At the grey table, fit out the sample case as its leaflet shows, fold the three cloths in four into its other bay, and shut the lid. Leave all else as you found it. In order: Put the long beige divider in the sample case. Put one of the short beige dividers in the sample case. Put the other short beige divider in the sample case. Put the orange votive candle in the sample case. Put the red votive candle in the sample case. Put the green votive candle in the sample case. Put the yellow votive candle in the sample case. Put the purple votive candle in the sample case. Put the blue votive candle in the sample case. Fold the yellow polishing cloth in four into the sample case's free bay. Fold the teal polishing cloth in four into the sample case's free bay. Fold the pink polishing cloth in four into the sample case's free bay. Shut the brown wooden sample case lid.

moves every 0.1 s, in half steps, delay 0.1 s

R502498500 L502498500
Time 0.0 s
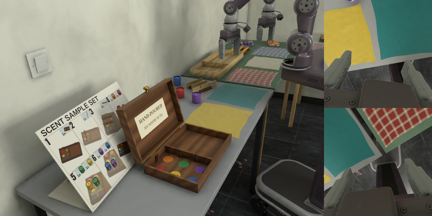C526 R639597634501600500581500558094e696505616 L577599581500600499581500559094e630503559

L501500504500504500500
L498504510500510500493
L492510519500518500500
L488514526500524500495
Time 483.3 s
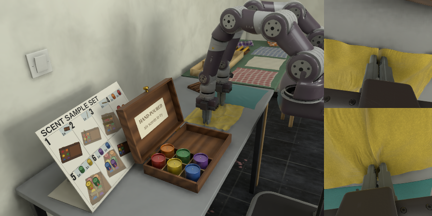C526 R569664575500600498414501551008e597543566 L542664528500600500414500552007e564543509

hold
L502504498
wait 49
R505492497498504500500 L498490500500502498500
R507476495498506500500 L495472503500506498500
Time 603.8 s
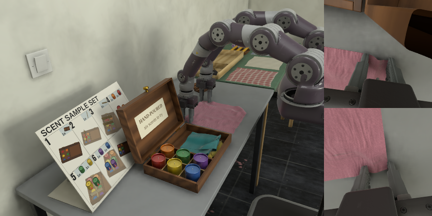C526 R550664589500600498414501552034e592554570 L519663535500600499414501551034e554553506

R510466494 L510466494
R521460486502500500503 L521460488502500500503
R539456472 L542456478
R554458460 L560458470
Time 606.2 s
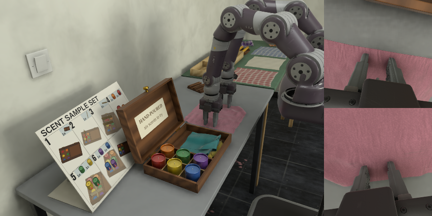C526 R573664570500600499414501551033e597541561 L546664523500600499414500551033e564541506

R500508500500500502503 L500504500500500500503
hold
R502508498
hold
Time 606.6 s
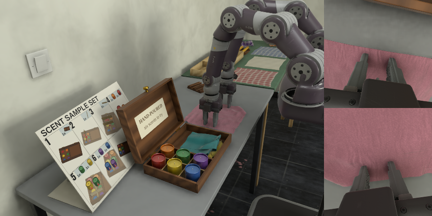C526 R573664570499600499414500551036e597541561 L546664523500600499414500551036e564541506

hold
R502508498500500500490 L500504500500500500490
R502508498500500500490 L500504500500500500490
R502506498500500502497 L500504498500500500503
hold
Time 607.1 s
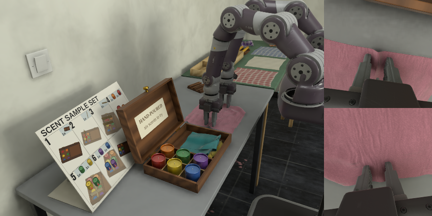C526 R573664570500600499414500551028e597541561 L545664523500600499414500551029e564541506

R502508498500500502490 L502504498500500500490
R502508498500500500490 L502504498500500500490
R502508498500500500503
L500504498500500500503
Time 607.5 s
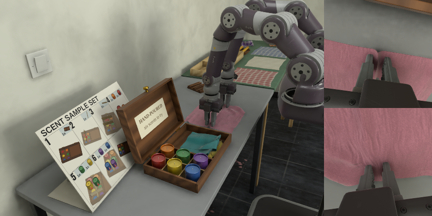C526 R573664570500600499414500551022e597541561 L546664523500600499414500551019e564541506

R502508498498500502490 L500504498500500500494
R502508498498500502490 L502504498500500500490
R502508498500500500490
R502508498500500500503
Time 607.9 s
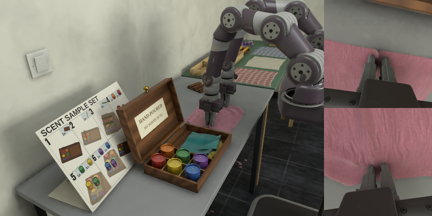C526 R573664570499600498414500551012e597541561 L546664523500600499414500551012e564541506

R502508498500500502496 L502504498500500500496
hold
hold
hold
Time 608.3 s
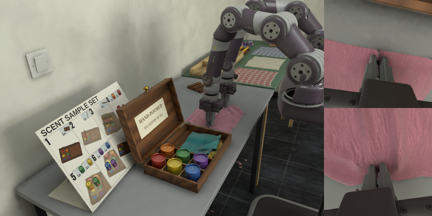C526 R573664570499600499414500551008e597541561 L546664523500600499414500551007e564541506

L500504498500500500495
hold
hold
hold
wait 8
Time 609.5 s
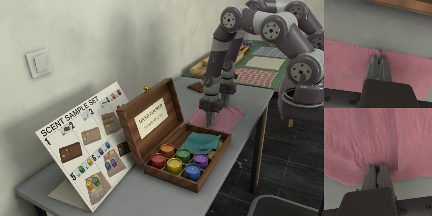C526 R573664570499600499414500551008e597541561 L546664523500600499414500551002e564541506

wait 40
R502500498 L502496498
R502492498 L505488497
R502482498500500500495 L502478498
R505472497500502500500 L502472498500502500500
R505468497 L502470500
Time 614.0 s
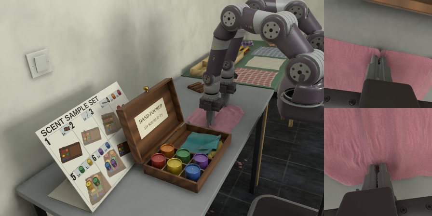C526 R573662570499600499414500551002e598540561 L546662523500600499414500551002e565539505

R504472499500502500500 L500472500500502500500
R502482500 L500482500
hold
R500500498
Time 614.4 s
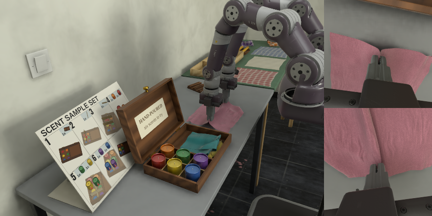C526 R573657569499600499415500553002e600535560 L546656523500600499415500553002e566535503

hold
hold
hold
R502484498500502500500 L500484500500502500500
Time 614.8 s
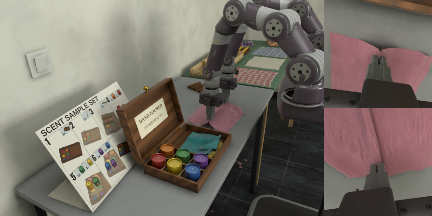C526 R573657569499600499415500553002e600535560 L546656523500600499415500553002e566535503

R505466497500504500500 L498466502500504500500
R507450495500506500500 L498450502500506500500
R510442492500508500500 L498442500500508500500
R510438490500508500500 L497438497500510500500
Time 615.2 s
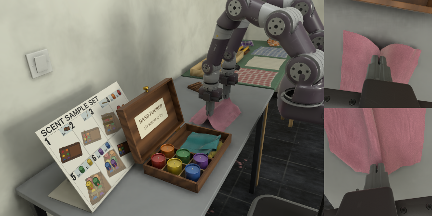C526 R574648569499600499417500556002e605528558 L545647523499600499417500556002e569528500

R508438490500510500500 L497438497500510500500
R509438488498510498500 L497438497500510500500
R512440484498512498500 L494440499500510500500
R516446473500518500500 L490446498498518500500
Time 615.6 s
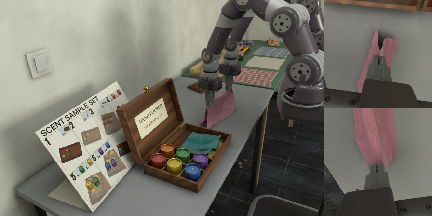C526 R576635566499600499422500562002e612518554 L544634523499600500422499562002e573520495

R518454463500524500500 L486454497498526500500
R522464454498530500500 L484462497500530500500
R523470450498534500500 L482468496500534500500
R524474446498536500500 L482474496500536500500
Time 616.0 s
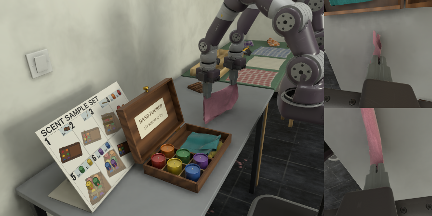C526 R579628559498600499434500575002e618513550 L541627523499600499434500575002e574517492

R522478443498536500500 L484478497500534500500
R519488441498534500500 L489486496500534500500
R517494438498532500500 L491494492500532502500
R515500438498532500500 L493500492500532502500
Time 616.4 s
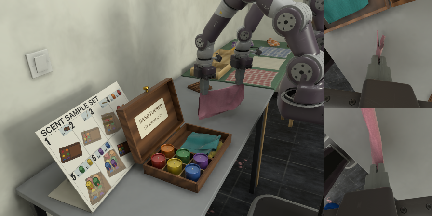C526 R584624547498600499455500589002e623508543 L537623522500600500455500589002e574515490

R515502438498532500500 L496502491500530500500
R513502439498528500500 L496502491500528500500
R512502445498526500500 L495500493500526500500
R511502457498522500500 L497500495500522500500
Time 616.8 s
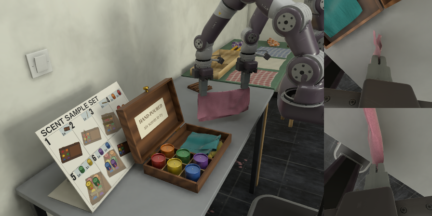C526 R587624533498600500477500597002e625507536 L536624520499600500477500597002e573515490

R509502469500516500500 L499500496500514500500
R504500482 L500500498500508502500
R501500494 L502498498
hold
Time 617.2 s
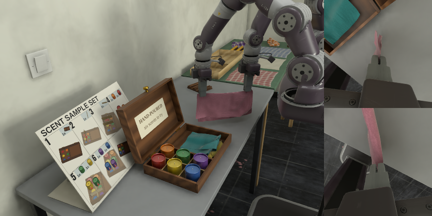C526 R587624529499600500484500599002e625508533 L535624520499600500484500599002e573515489

hold
hold
hold
hold
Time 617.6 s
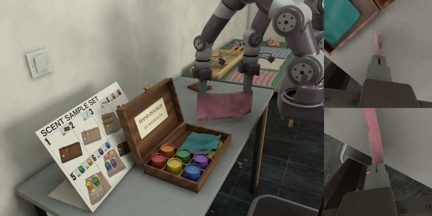C526 R587625529499600500484500599002e625508534 L535624519499600500484500599002e573515489

hold
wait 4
R502500500 L502500502
R500504510 L499504512
R499510522 L497508522
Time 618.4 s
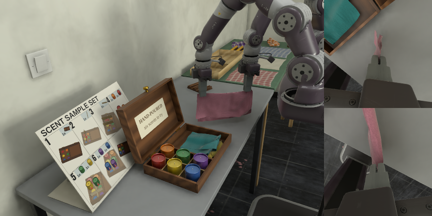C526 R587625530498600500484500599002e625508534 L535624520499600500484500599002e573516490

R497512532 L498512530
R497514532 L497514532502500500500
R498518530 L498518528
R499522524 L499522524
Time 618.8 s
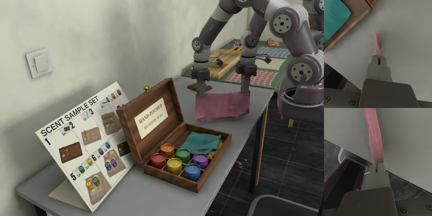C526 R586629537499600500484500599002e621510537 L534628527499600500484500599002e571520494

R500526510 L500526510
R501528494 L503528495
R505524478 L505524478
R507516469 L507518469
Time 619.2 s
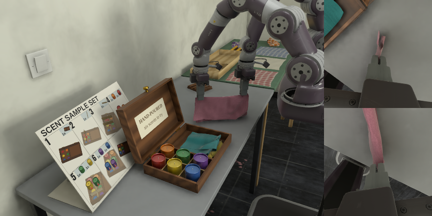C526 R586634537499600500484500599002e617513537 L534634527499600500484500599002e569523496

R508508465 L506508464
R508504463 L508502463
R507502467 L507500469
R505500475 L505500475
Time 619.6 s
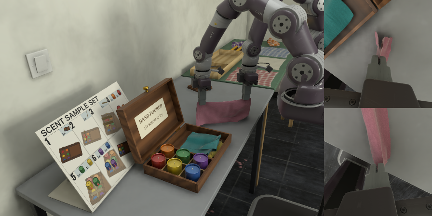C526 R587636530498600501484499599002e616514533 L536635520499600500484499599002e569522494

R505498487
L503498495
hold
hold
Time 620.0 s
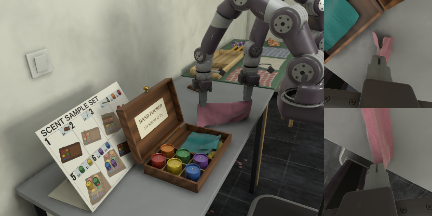C526 R588636528498600500484500599002e617514531 L536635518499600500484500599002e569521492

hold
hold
hold
hold
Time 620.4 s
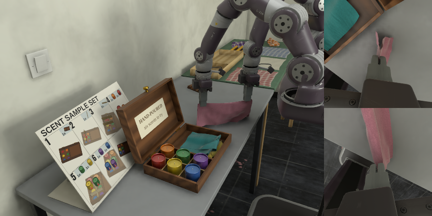C526 R588636528498600500484500599002e617514532 L536635518499600500484500599002e569521492

hold
hold
hold
R503494488 L500494498
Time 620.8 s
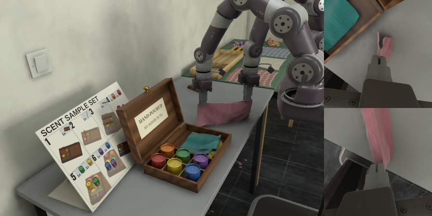C526 R588636528498600500484500599002e617514532 L536635518499600500484500599002e569521492

R502490480 L501488496
R503488476 L503484495
R505488477 L503484495
R507490479 L503488495
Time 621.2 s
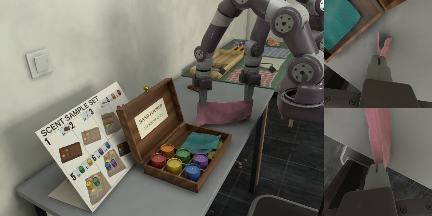C526 R588634524498600500484499599002e618513530 L536633517499600500484499599002e569520491

R505490485 L503490495
R502494490
hold
hold
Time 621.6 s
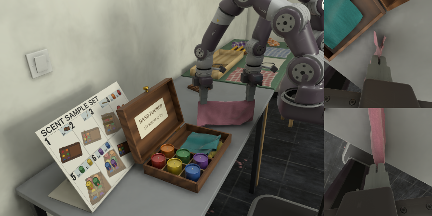C526 R588633521499600500484500599002e619512528 L536631516499600500484500599002e570518490

R502498500
hold
hold
hold
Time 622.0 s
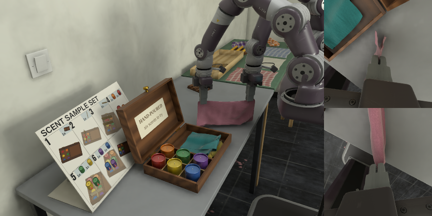C526 R588633521499600500484500599002e620512528 L536632516499600500484500599002e570519490

R504498501
hold
hold
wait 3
R498480526 L501480506
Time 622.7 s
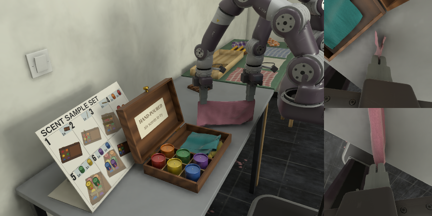C526 R589633521499600500484500599002e620512528 L536632516499600500484500599002e570519490

R494462554 L498464518
R494452564 L498454536
R495454562 L497454551
R494462556 L494460554
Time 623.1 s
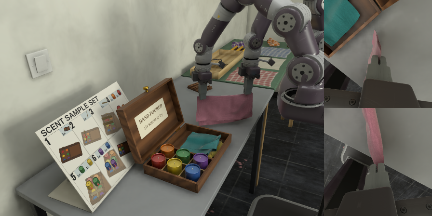C526 R587626530498600499484500599002e624508534 L535626520499600500484500599002e572516490

R495472552 L493472552
R493484562 L493484560
R493494560 L494494556
R503498486 L503498486
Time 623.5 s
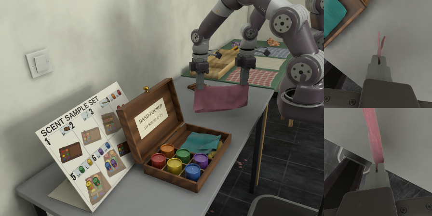C526 R586620542498600499484500599002e627506540 L533620532499600500484500599002e573518495

R513498419 L513500419
R506496471 L506496471
R494498554 L494496554
R497502524 L497502524
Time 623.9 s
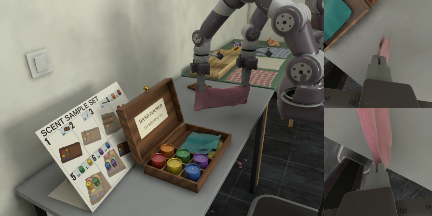C526 R586620537498600501483499599002e628506537 L534619527498600501484499599002e574516492

R510504443 L509504441
R512502445 L510502443
R504504501 L504502501
R497506532 L497504532
